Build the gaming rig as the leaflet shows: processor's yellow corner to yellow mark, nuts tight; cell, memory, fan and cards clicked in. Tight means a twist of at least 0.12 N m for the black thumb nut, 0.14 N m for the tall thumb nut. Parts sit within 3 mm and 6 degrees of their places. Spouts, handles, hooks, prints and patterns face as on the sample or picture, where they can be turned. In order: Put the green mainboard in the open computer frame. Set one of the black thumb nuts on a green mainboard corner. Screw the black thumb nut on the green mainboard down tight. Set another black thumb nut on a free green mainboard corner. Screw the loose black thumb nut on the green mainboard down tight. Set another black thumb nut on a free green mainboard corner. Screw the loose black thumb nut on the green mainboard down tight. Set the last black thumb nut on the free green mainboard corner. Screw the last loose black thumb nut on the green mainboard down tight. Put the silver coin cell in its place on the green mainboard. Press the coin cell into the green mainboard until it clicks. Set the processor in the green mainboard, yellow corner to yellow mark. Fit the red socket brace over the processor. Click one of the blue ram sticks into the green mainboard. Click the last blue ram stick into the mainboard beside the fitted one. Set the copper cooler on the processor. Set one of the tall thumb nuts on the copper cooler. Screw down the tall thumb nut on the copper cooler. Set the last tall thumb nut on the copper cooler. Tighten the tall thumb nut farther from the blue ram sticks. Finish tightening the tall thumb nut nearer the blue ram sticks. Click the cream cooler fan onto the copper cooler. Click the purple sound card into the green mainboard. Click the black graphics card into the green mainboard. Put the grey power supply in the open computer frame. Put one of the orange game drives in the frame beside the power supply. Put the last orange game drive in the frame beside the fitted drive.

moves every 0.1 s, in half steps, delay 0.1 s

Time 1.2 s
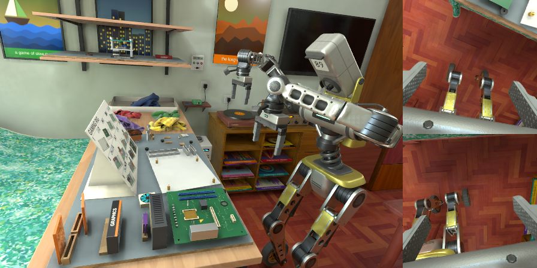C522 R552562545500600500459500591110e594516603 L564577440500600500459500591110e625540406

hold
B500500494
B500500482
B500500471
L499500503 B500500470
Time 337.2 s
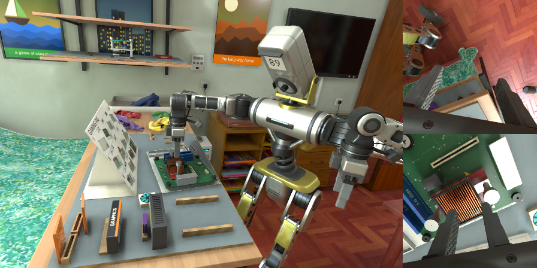C522 R482604465500600500534500406031e482564536 L601586383500600500459500409070e669554375

R490504522500388500500
R490504522500388500500
R490502522500386500500
R491502524500386500500
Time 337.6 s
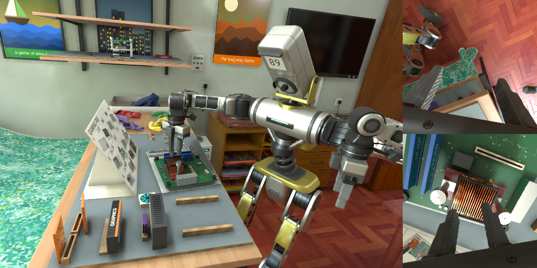C522 R480605470500600500592500462031e483564541 L601587383500600500459500409070e669554375

R489504525500388500500
R489504525500390500500
R489504525500396500500
R489504525500406500500
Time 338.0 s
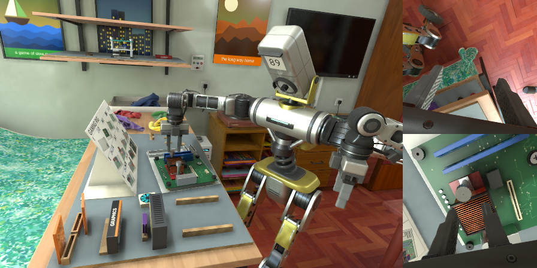C522 R478605475500600500592500540031e485565546 L601587383500600500459500409070e669554375

R491502524500426500500
R493502519500446500500
R496502511500470500500e504492514
R497500503
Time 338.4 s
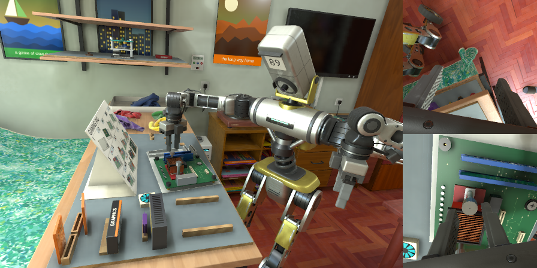C522 R477606479500600500568500574031e486564550 L601587383500600500459500409070e669554375

R498498501500498500500
hold
hold
R502512499
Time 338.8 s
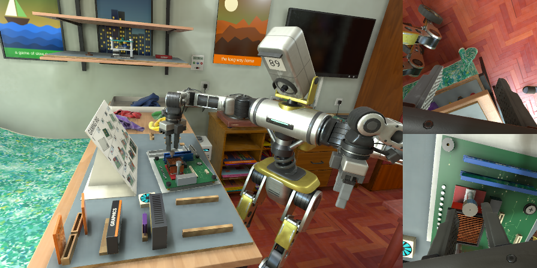C522 R476606479500600500567500574031e487564550 L601586383500600500459500409070e669554375

R502522499
R500524500
R500522500500502500500
R500518500
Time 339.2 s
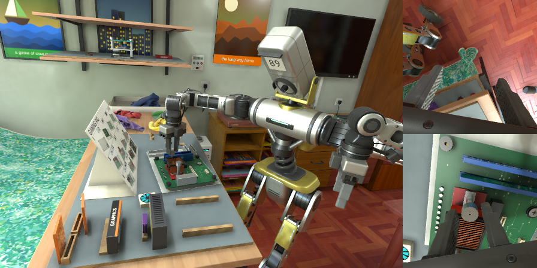C522 R477610479500600500567500574031e487565550 L601587383500600500459500409070e669554375

R500510500
hold
R500500500
R500500500500500500469
hold
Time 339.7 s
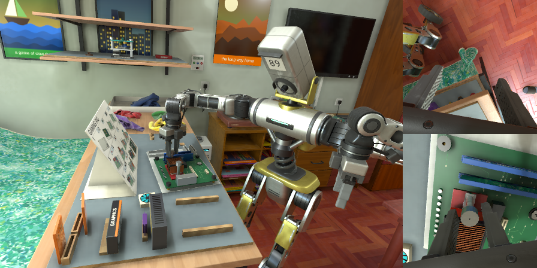C522 R477612479500600500568500574031e487565550 L601587383500600500459500409070e669554375

hold
hold
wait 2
R500500500500544500500
R500500500500588500500
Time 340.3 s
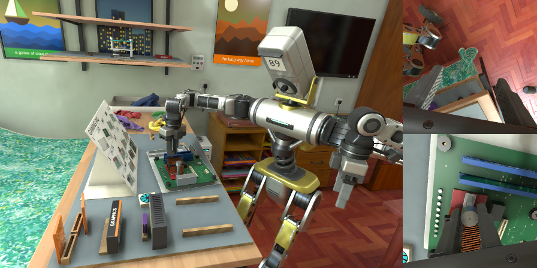C522 R477612479500600500570500572020e487565550 L601587383500600500459500409070e669554375

R500500500500608500500
R500500500500610500500
R500500500500610500500
R500500500500610500500
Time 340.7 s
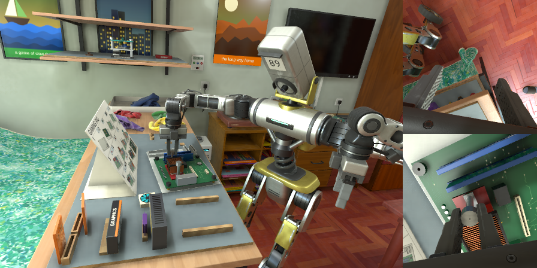C522 R477612479500600500600500503020e487566550 L601587383500600500459500409070e669554375

R500500500500612500500e499494498
R500500500500612500500
R500500500500612500500
R500500500500612500500
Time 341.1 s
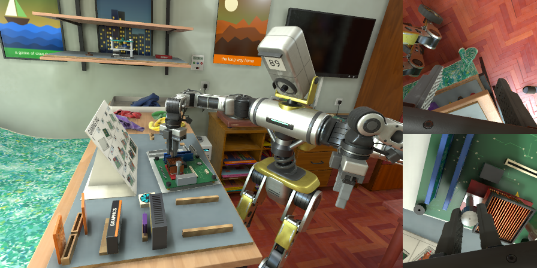C522 R477612479500600500572500430020e487565550 L601587383500600500459500409070e669554375

R500500500500612500500
R500500500500610500500
R500500500500610500500
R500500500500612500500
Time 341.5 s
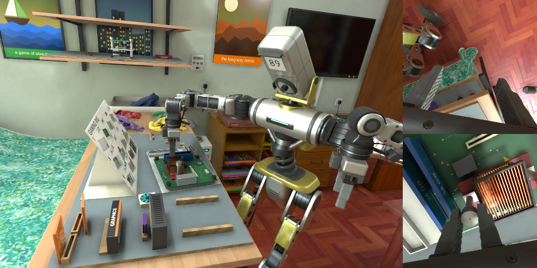C522 R477612479500600500500500400021e487566550 L601587383500600500459500409070e669554375

R500500500500606500500e499494498
R500500500500594500500
R500500500500560500500
hold
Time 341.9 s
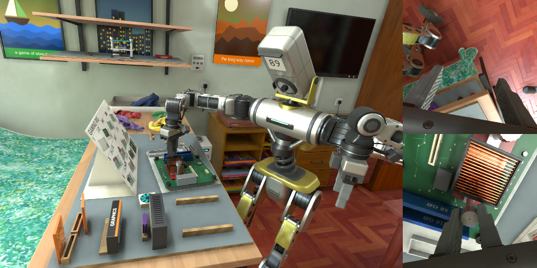C522 R477612479500600500435500424020e487565550 L601587383500600500459500409070e669554375

hold
hold
R500500500500536500500
R500500500500570500500
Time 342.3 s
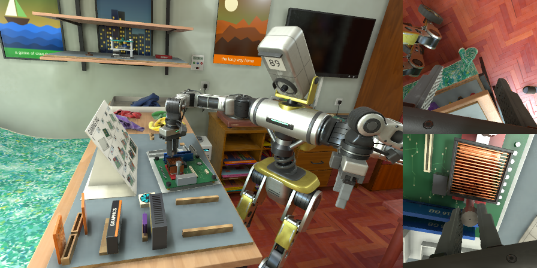C522 R477612479500600500431500428020e487565550 L601587383500600500459500409070e669554375

R500500500500576500500
R500500500500562500500
R500500500500542500500
R500500500500524500510
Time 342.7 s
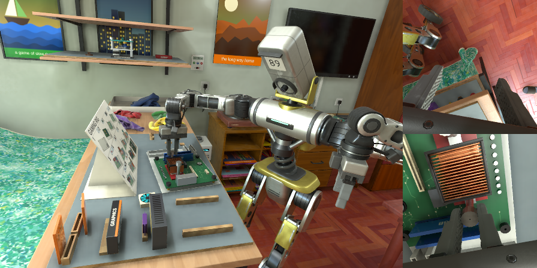C522 R477612479500600500405500468020e487566550 L601587383500600500459500409070e669554375

R500500500500512500506
hold
hold
hold
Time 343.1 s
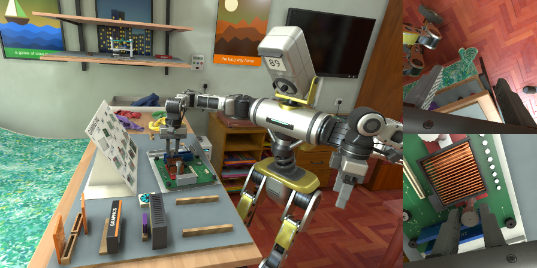C522 R477612479500600500403500476026e487566550 L601587383500600500459500409070e669554375

hold
R497474497
R491450489
R469458457500498500500
R445480424500496500540
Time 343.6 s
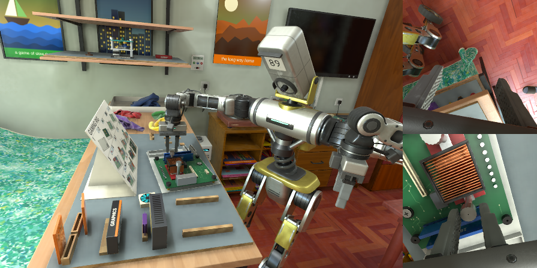C522 R475605477500600500403500475026e485565545 L601586383500600500459500409070e669554375

R434506405500494500540e473500402
R436518400500492500540
R443524396501492502519
R456530390501492502500
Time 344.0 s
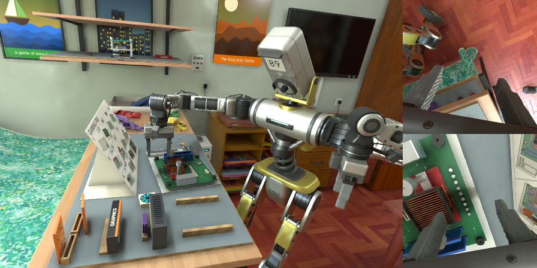C522 R462606457501600500404501471069e480565522 L601587383500600499459499409070e669554375

R479532387498492501500
R499534388498492501500
R517536398499494503500
R527540415499496503500
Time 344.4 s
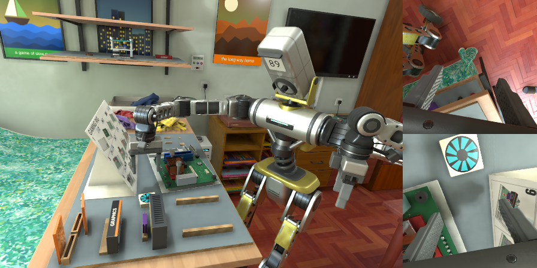C522 R459614431501600500406501465075e483567499 L601587383500600499459499409070e669554375

R522544443
R513542470498498501500
R505526487
hold
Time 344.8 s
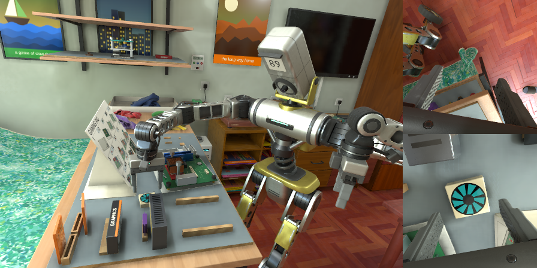C522 R462622423500600500407500464075e486570491 L601587383500600500459500409070e669554375

hold
hold
R501522502
R503542501
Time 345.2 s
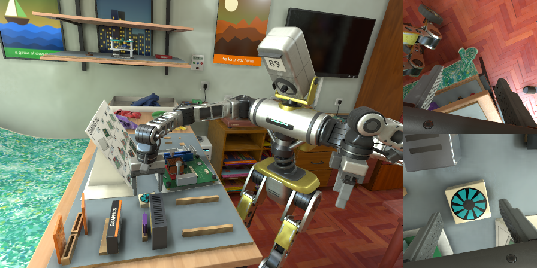C522 R463623423500600500407500464075e486571491 L601587383500600500459500409070e669554375

R501544502
R501534502
R500520500
hold
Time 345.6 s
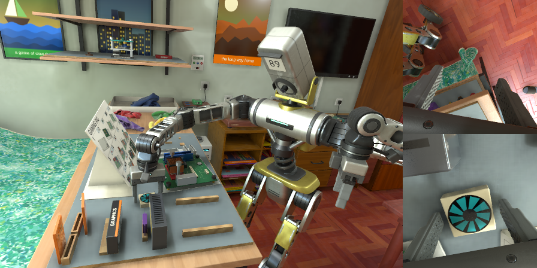C522 R463631423500600500407500464075e486574491 L601587383500600500459500409070e669554375

hold
R500500500500500500460
R500500500500500500460
R500500500500500500460
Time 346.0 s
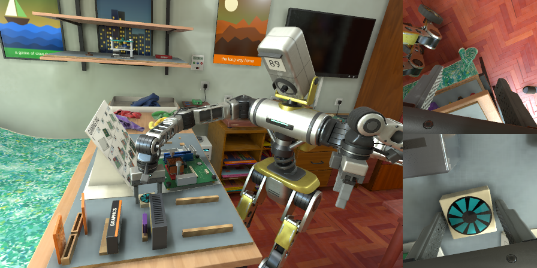C522 R463631423500600500407500464058e487574491 L601587383500600500459500409070e669554375

R500500500500500500490
R500500500500500500490
R500500500500500500490
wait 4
R501472502500490500500
R498446505500474500500
R493428519500450500500
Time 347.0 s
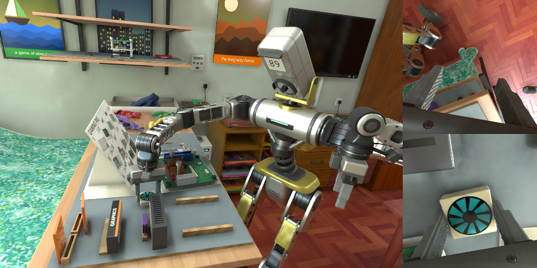C522 R463626424500600500410500456057e486572492 L601587383500600500459500409070e669554375

R486430533500428500500
R481438544500416500500
R481448550502410499500
R487456552502408499500
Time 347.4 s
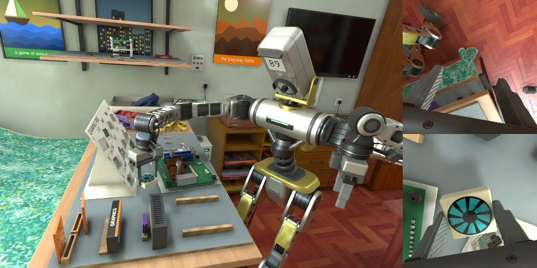C522 R459612432500600500450500413057e483565500 L601587383500600500459500409070e669554375

R496462553500408500500
R506466552500408500500
R517468552500406500500
R524470548500406500500
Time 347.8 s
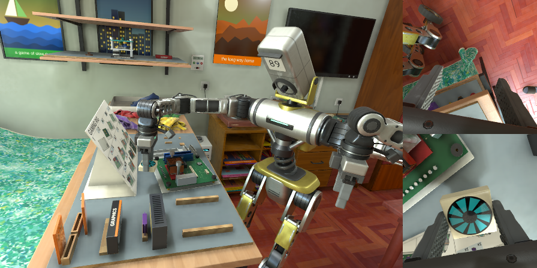C522 R460605443500600500516500401057e480563512 L601587383500600500459500409070e669554375

R528474547502408499500
R534476544502408499500
R538476544499406498500
R541478545499406498500
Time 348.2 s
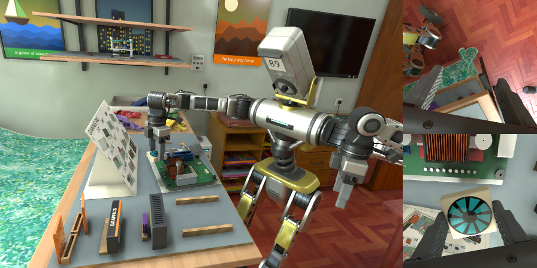C522 R467599453500600500576500434057e480561522 L601587383500600500459500409070e669554375

R543482546502408499500e504490547
R548492546502408499500
R549504548500410500500
R540528543499418498500
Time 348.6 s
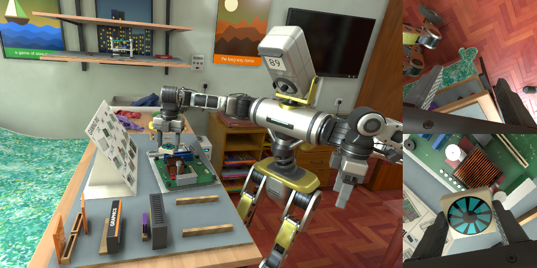C522 R477597463499600500600501497057e481561533 L601587383500600500459500409070e669554375

R529546530501430497500
R516552517502448499500
R508546507500464500500
R503526503500482500500
